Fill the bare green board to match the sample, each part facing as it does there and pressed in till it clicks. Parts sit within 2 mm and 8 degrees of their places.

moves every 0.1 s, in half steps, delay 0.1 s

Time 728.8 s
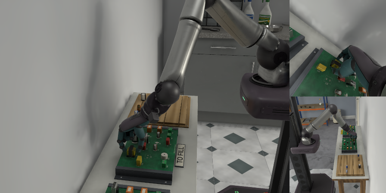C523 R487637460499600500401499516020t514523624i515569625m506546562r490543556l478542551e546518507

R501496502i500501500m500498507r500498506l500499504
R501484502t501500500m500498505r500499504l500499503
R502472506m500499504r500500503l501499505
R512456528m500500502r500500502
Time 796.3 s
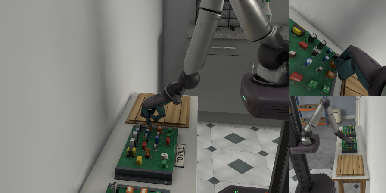C523 R504635502488599510402487517000t521544580i518546624m506544574r490540566l478538559e561503502

R507514501i499502501
R504504500
R503494501i499503501
R506488499
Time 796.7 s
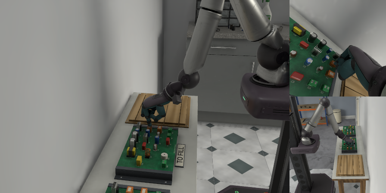C523 R504635501490599510402489516000t521544580i517547624m506544574r490540566l478538559e562503501

R517482499
R537482495i499500500
R554488494i500499500
R553498492i500498499
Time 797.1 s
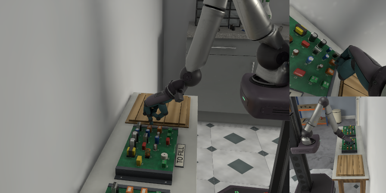C523 R507633501491599510402490517000t521544580i517550625m506544574r490540566l478538559e565500501

R543506494
R527512497
R513516501
R510518502
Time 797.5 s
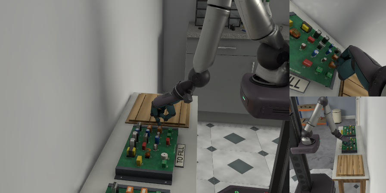C523 R514633500491599510402489516000t521544580i517548624m506544574r490540566l478538559e566499500

R508520503
R509522505i499503501
R511528504
R511530506
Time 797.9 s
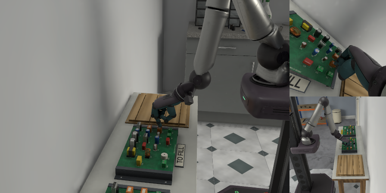C523 R514635500490599510402488516000t521544580i517547624m506544574r490540566l478538559e564501500

R513532505
hold
hold
hold
R510524502i499505502
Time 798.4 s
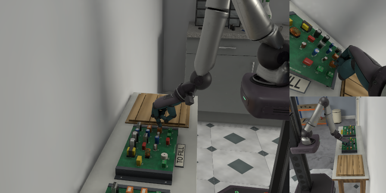C523 R514635500488599510402487517000t521544580i517546624m506544574r490540566l478538559e563501500

R507514501
R503504501i499503501
R500496500i500502500
R506490499i500502500
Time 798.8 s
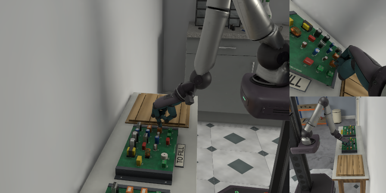C523 R514635500490599510402489516000t521544580i517548624m506544574r490540566l478538559e564501500

R517484499i500503501
R537486495i500500501
R556492493
R553502492i500497499
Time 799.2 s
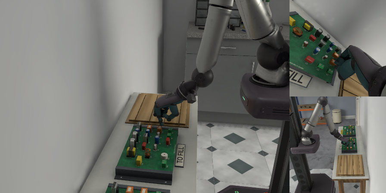C523 R517633499491599510402490516000t521544580i517550625m506544574r490540566l478538559e567499500

R541510495
R524516496
R513518501
R507518501
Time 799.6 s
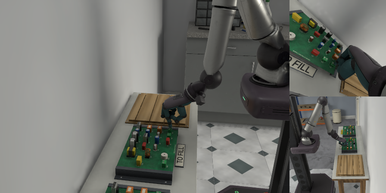C523 R523635498491599510402490516000t521544580i517546624m506544574r490540566l478538559e567499499

R506520504
R509522505
R511526504
R511530506t500501500
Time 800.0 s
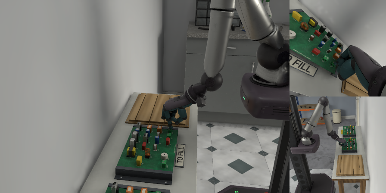C523 R524636498490599510402488516000t521543580i518545624m506544574r490540566l478538559e565501498

hold
R511530506
Ri499506502
hold
Ri499504502
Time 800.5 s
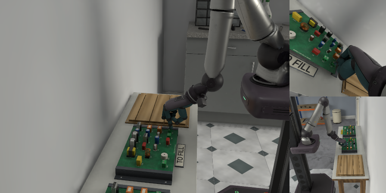C523 R524636498489599510402487516000t521544580i518545624m506544574r490540566l478538559e564501498

Ri499505502
hold
R509528505i499506502
R505518502
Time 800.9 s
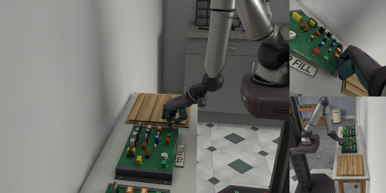C523 R524636498488599510402487516000t521544580i518546624m506544574r490540566l478538559e564501499

R503508501
R501498502i499506502
R499492498i499506502
R499484492
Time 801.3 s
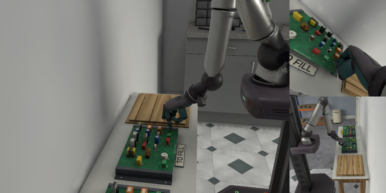C523 R524636498491599510402489516000t521544580i517548624m506544574r490540566l478538559e566500498

R496482476
R493486455i500498499
R491494445i501496499
R494502450e498508475
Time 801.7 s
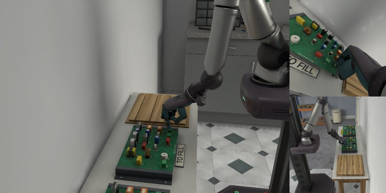C523 R523633494491599510402490516000t521544580i517550625m506544574r490540566l478538559e569499496

R496510467
R500514485
R502516495i500499500
R504518500
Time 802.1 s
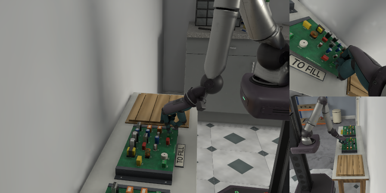C523 R522635488491599510402490516000t521544580i517548625m506544574r490540566l478538559e568500493

R506520504
R509526505
R511530504
R513532505
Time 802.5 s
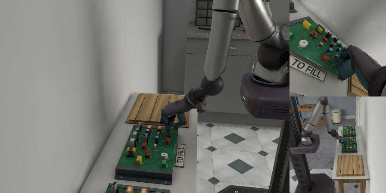C523 R522636488489599510402488517000t521544580i517547624m506544574r490540566l478538559e566501493

hold
hold
Ri499502500
hold
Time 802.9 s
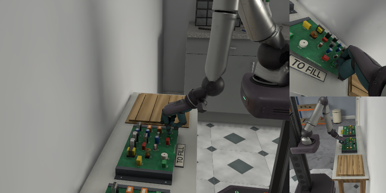C523 R522636488488599510402487517000t521544580i517547624m506544574r490540566l478538559e565502493

Ri499500500
Ri500501501
Ri500500501
R508524503i500502500
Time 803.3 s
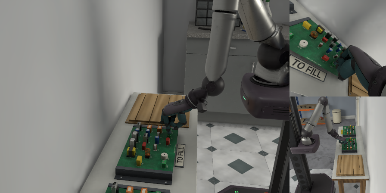C523 R522636488488599510402487517000t521544580i517547624m506544574r490540566l478538559e565502493

R505514502
R504504500i499503501
R502494499i499506502
R496486502i499500500
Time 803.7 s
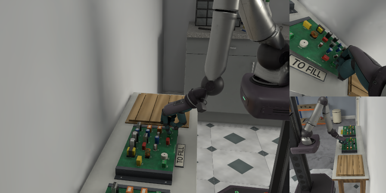C523 R522636488490599510402488517000t521544580i517549625m506544574r490540566l478538559e566501493

R486480504i499502501
R466478508i500497499
R450484511i501497499
R448494512
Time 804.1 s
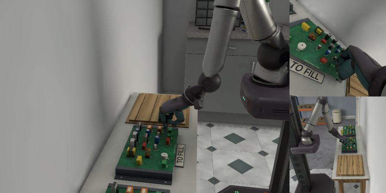C523 R519633488491599510402490516000t521544580i517549625m506544574r490540566l478538559e569499494

R458504509i500499500
R476510506
R490514502
R499518503
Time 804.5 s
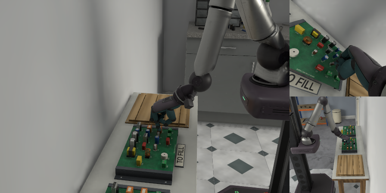C523 R513633490491599510402490516000t521544580i517548625m506544574r490540566l478538559e567500494

R503520503
R509522505
R511528506
R513530505i500502501
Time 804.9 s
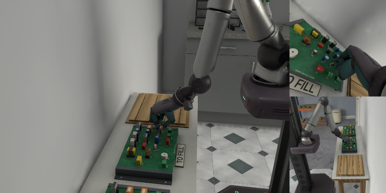C523 R512635490490599510402488516000t521544580i517546624m506544574r490540566l478538559e565502494

R513532505
hold
Ri499503501
hold
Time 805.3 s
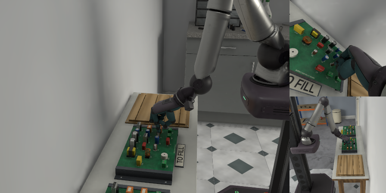C523 R512635490489599510402487517000t521544580i518547624m506544574r490540566l478538559e564502495

hold
R508522503i499503501
R505512502
R503504501i499503501
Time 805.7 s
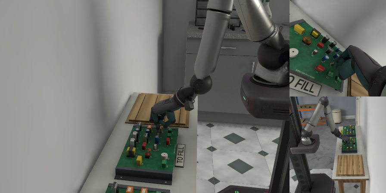C523 R512635490489599510402487517000t521544580i517547624m506544574r490540566l478538559e564502495

R500494500
R498484501
R490476502
R470472506i500499500
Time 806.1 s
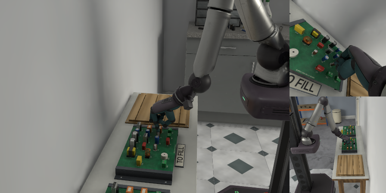C523 R512634490491599510402490516000t521544580i517550625m506544574r490540566l478538559e566501494

R450478511
R446490512
R456502508i500499500
R475510507
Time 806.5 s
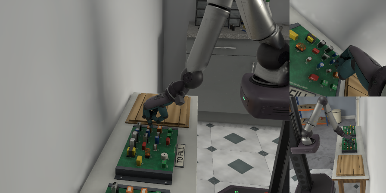C523 R505631491491599510402490516000t521544580i517549625m506544574r490540566l478538559e567500495

R489514505
R499518503
R505520502
R508520503
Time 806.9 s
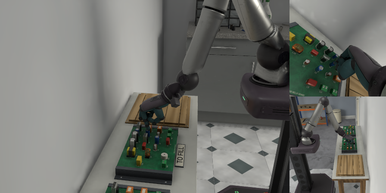C523 R502633491491599510402489516000t521544580i517546624m506544574r490540566l478538559e564502495

R512526503
R512530503
R512532503
Ri500503501
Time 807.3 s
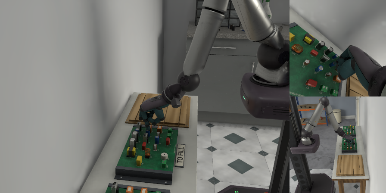C523 R502633491489599510402488517000t521544580i518546624m506544574r490540566l478538559e563503495

hold
hold
R510522502i499504501
R506512499
R502502499i499504502
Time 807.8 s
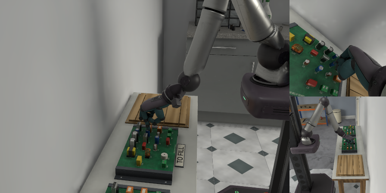C523 R502633491489599510402487517000t521544580i518546624m506544574r490540566l478538559e563503496

R500494500i499505502
R496488500
R486482502
R466482506i500501500
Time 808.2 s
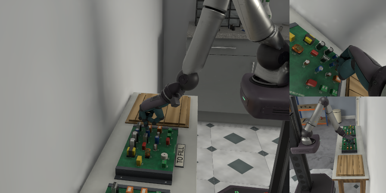C523 R502633491491599510402490516000t521544580i517550625m506544574r490540566l478538559e565502495

R450488511i500498499
R450498511i500497499
R460506509i500498500
R478510505
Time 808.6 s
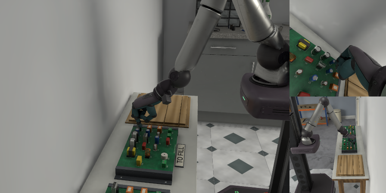C523 R495631493491599510402490516000t521544580i517549625m506544574r490540566l478538559e564502495

R493514503
R499518503
R503520503
R506520504
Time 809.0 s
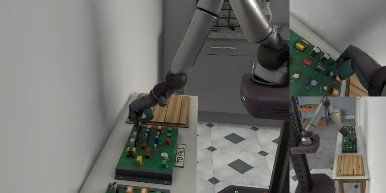C523 R492633493491599510402489516000t521544580i517546624m506544574r490540566l478538559e561504495

R511526504
R512530503
R513530505
hold
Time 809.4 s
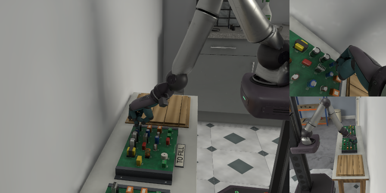C523 R492633493489599510402488517000t521544580i518545624m506544574r490540566l478538559e560505495

Ri499503501
Ri499504501
hold
R511530504
Ri500503501
R511526504
R507516501
R504506500i499504501
